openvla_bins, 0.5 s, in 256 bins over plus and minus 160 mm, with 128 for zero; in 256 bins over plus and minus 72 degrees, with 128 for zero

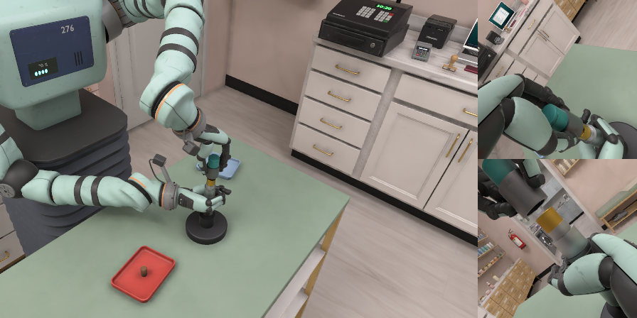R -26 72 829, 83 -27 49, 55 56 -62, 0, tips 17 50 94, 18 33 58, 4 32 56. L -54 17 749, -10 79 61, -78 31 -54, 20, tips 12 -20 105, 20 -54 106, 6 -53 105. Base. Camera 664, 10 -79 -61

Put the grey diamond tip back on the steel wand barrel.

128 128 128 128 128 128 0 128 128 128 128 128 128 128 128 128 128 130 129 128 128 128 16 128 128 128 128 128 128 128 128 128 128 128 128
